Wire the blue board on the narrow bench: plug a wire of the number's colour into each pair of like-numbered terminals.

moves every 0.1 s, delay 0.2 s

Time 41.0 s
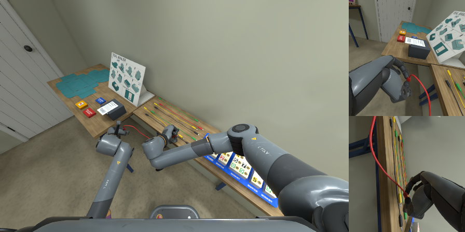C548 R505647343561577519497478597000t515535608i525555609m506544563r487542557e561588305 L432639348535570563593484466000t517466608i525445610m506455563r486456556e433623221 E500548

R528487499505510522500t506520489i499482487e544497488 L543491502500507499500e496501511
R527487499505510522500t505516491i499486490 L542492501499506499500e494501513
R527488499505510522500t505513493i499488492 L542493501499506499500e502502513
R528488499505510522500 L542492502500507500500e508503513
R528488499505510522500 L543492502500507500500e504502516
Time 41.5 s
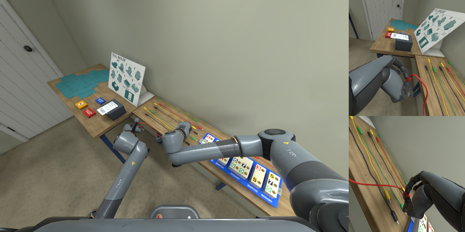C548 R517640343528594518525475594000t515535608i525555609m506545563r486543556e585587299 L455635349542570558588483456000t518466609i525446609m506455563r486457556e433624226 E500548

R528488499505510522500 L543492502500506499500e498500520
R528488498505509522500 L542492502500506499500e501500521
R527488498505509522500 L541492501500506499500e503501523
R528489498505510523500 L542491501499506500500e502500526
R528489498505510523500 L543491502499507500500e502498528
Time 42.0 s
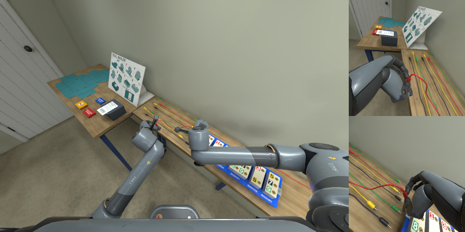C548 R531634343491597524550484585000t516535608i525555609m506545563r486543556e607584285 L478631350549570553582483446000t518466609i525446609m506455563r486457556e435625235 E500548

R528490498505510522500 L543491502500507499500e501496530
R527490498505510522500 L542492502500506499500t502486493i499514490e503496530
R525490498505509522500 L540492502500506500500e504494532
R524491498504508520500 L538492502500506500500e505493530
R520493498503507516500e511481473 L531494501500505499500e502492527
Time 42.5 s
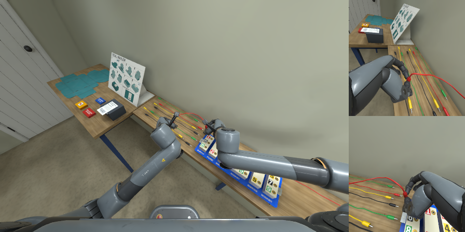C548 R544627343458583536568503573000t516535608i525555609m506545563r486543556e623574265 L501626351555570547576482437000t518466609i525446609m506455563r486457556e436624251 E500548

R514495499503505512500e506491477 L523495501499504499500e502493520
R508497499502503508500e503498486 L512497501e503496511
hold
hold
hold
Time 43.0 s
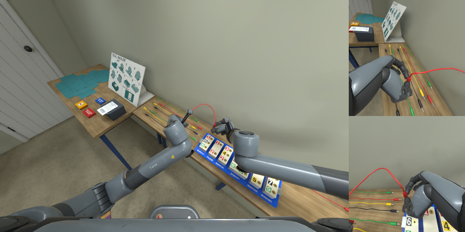C548 R552624343444570544573517566000t516535608i525555609m506545563r486543556e629565252 L514624352558570542571482432000t518466609i525446609m506455563r486457556e438621263 E500548

hold
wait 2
B500500499
B500500491
B500500474
L501500499 B500500454
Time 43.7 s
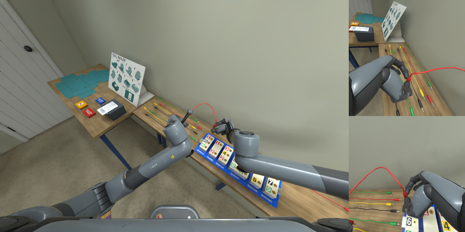C548 R552624343444570544573516566000t516535608i525555609m506545563r486543556e629565252 L514624352558570542571482432000t518466609i525446609m506455563r486457556e438621263 E500548

R502500499 L503500499 B500500441
R503500499 B500500439
B500500447
B500500461
B500500481
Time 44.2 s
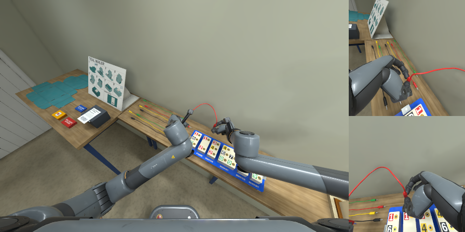C548 R552624343444570544573517566000t516535608i525555609m506545563r486543556e629565252 L514624351558570542571482432000t518466609i525446609m506455563r486457556e438621263 E500548

hold
R498500501 L498500500
hold
hold
hold
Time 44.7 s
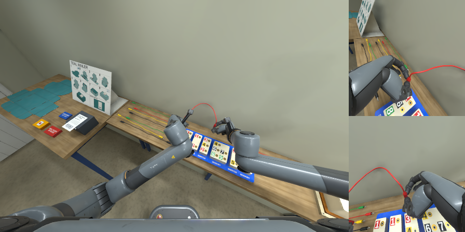C548 R552624343444570544573516566000t516535608i525555609m506545563r486543556e629565252 L514624351558570542571482432000t518466609i525446609m506455563r486457556e438621263 E500548

hold
hold
hold
R500501499t505513493 L504504494
R500502497e499506496 L510509488
R500503495e499509493 L514518484
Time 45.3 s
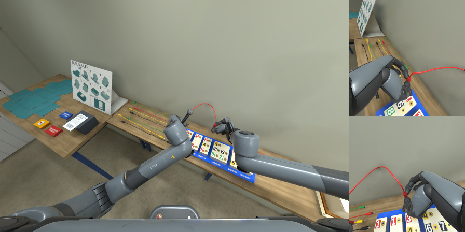C548 R552624343444570544573516566000t516535608i525555609m506545563r486543556e629565252 L514624351558570542571482432000t518466609i525446609m506455563r486457556e438621263 E500548

R500504493501501500500e499509492 L515526484e498502495
R500503495e499508494 L511526490500501500500e495500499
Re499507495 L505521497
L502512500
hold
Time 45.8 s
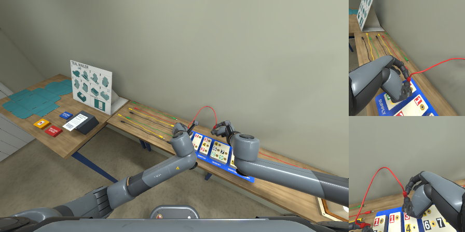C548 R552626341444569546574516566000t517534608i525555609m506545563r486543556e629569249 L520634345558570542571482432000t518466609i525446609m506455563r486457556e438622260 E500548

R500500499
hold
Li499513491
hold
L499500500
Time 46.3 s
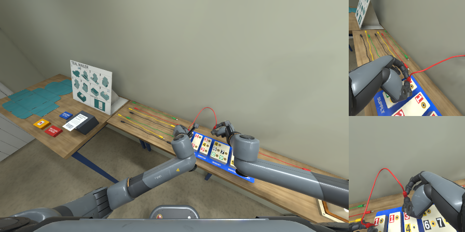C548 R552626341444569546574516566000t517534608i525555609m506545563r486543556e629570248 L521637345558570542571482432000t518466609i525446609m506455563r486457556e438622260 E500548

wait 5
L501500501
L502500502
L504500502
L504501502
L504501502
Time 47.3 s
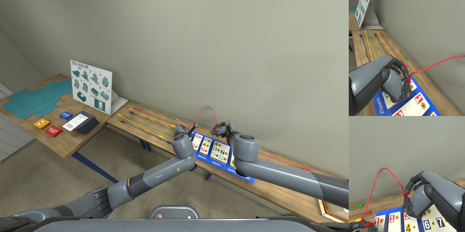C548 R552626341444569546574516566000t517534608i525555609m506545563r486543556e629570248 L521637345558570542571482432000t517466609i525446609m506455563r486457556e438622260 E500548

L504501503e500497508
L503501502e498497509
L501502501e498498505
L500502500
L500502499
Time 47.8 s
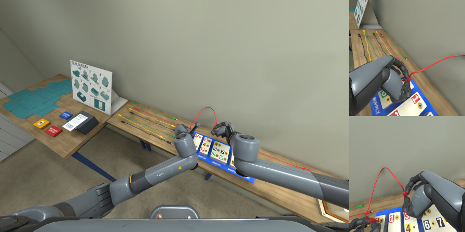C548 R552626341444569546574516566000t517534608i525555609m506545563r486543556e629570248 L523637347558570542571482432000t517466609i525446609m506455563r486457556e439621263 E500548

L500502499
L500502500
hold
L500501500
L500502500
